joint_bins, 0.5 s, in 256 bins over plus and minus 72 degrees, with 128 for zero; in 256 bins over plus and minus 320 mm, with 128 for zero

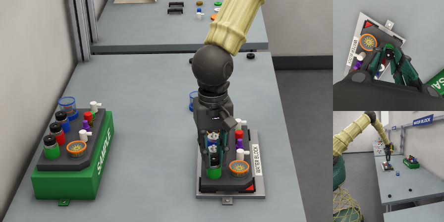R joints 130 -8 18 85 -11 -45 130, 822 23 948, 0 1 -100, 97 -26 0, 23. Torso joints 640. Camera 1276 918 1684, -31 -80 -52, -92 39 -5

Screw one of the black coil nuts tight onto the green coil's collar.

130 121 119 128 145 128 159 40 128
